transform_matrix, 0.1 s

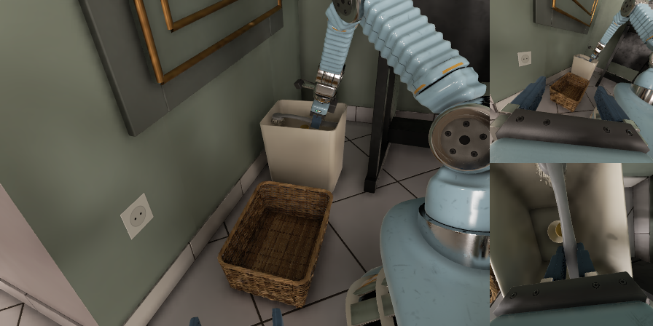R 296 -729 248, 16 -38 -91, -32 -89 32, 24. L 437 105 425, 11 -99 -13, -99 -12 6, 94. Camera 347 328 837, 17 -80 -57, -99 -11 -13
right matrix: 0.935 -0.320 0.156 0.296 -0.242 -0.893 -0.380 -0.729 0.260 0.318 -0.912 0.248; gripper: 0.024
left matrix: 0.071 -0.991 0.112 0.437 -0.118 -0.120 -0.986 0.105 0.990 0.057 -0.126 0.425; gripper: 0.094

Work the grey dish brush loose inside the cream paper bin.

right matrix: 0.915 -0.349 0.202 0.295 -0.300 -0.924 -0.237 -0.730 0.269 0.156 -0.950 0.250; gripper: 0.000
left matrix: 0.070 -0.991 0.112 0.437 -0.117 -0.120 -0.986 0.105 0.991 0.056 -0.125 0.425
